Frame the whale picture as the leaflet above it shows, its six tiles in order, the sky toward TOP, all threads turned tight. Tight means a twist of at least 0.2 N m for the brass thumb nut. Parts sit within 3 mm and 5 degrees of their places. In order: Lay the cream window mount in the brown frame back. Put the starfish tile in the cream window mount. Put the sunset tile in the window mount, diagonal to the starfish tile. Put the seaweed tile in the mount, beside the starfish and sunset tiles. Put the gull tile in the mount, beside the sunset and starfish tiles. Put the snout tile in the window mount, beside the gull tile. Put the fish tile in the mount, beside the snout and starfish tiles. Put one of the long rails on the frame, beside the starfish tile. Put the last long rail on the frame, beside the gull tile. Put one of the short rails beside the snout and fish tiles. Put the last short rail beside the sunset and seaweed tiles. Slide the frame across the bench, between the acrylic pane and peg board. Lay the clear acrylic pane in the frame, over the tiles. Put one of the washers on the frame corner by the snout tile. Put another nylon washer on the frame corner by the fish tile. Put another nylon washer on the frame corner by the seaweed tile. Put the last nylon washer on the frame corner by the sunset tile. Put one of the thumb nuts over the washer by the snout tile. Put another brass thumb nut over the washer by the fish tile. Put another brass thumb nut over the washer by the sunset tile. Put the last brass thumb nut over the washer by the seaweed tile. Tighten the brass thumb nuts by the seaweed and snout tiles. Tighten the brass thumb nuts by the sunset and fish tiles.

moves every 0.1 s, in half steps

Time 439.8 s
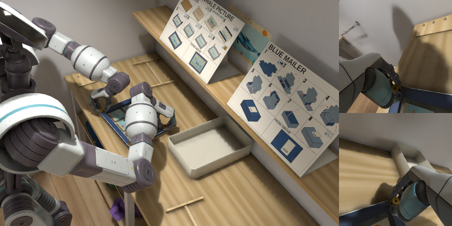C543 R510824570500600500599500488014t520541652i533575654m509575654e484782457 L427825595500600499597500474013t522459653i534425654m509426654e358730622

Rt503517495i499492498m500493497 Lt501486495i499506498m500507497
Rt501505498i499498499m500498499 L498500500502500500500t500496499i500502499m500502499
Rt500499500i499500500m500501500 Lt500501500i500499500m500499500
Ri499501500
Ri500501500m500501500 Li500499500m500499500
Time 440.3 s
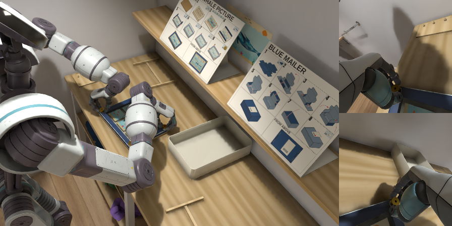C543 R510823569500600500599500488017t520539653i534576654m509576654e484782457 L427825595499600500597501474017t522462653i534424654m509425654e358730622

R498500500t500500499i500501500m500501500 L500500500t500500499i500499500m500499500
Rt500498500i500503500m500504500 Lt500503500i500496500m500496500
Rt500494500i500507500m500507500 Lt500506500i500492500m500491500
Rt501493501i500508500m500507500 Lt499507500m500491500
Rt501495500i500505500m500504500 Lt499504500i500496500m500495500
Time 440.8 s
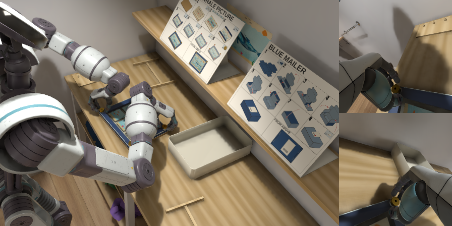C543 R510823569500600499599500488031t521533653i534584654m509584654e484782457 L427825595499600500597501474031t522468653i534416654m509416654e358730622

R500500500500492500500t501498500i500501500 L500498500500490500500i500499501m500499500e508488503
R502500500500456500500e536490457 L500498502500448500500e507480507
R504498501500422500500t500500501 L502498502500408500500
R503498496500406502500e571472407 L502498500498388500500
